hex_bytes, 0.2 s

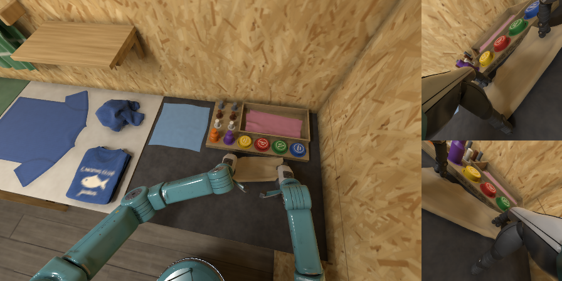R 223 765 220, 0 100 0, 27 0 96, 96, tips 15 -12 123, 21 105 125, 4 107 125. L 34 765 270, 0 100 0, -23 0 -97, 96, tips 15 13 123, 21 -106 124, 4 -107 125. Base. Camera 781, -5 88 48, 100 6 0

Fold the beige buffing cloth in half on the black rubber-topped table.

7FE84E7FA80080080000680080080080080080080080080080080080080080080000080080080080080080080080380C800800800
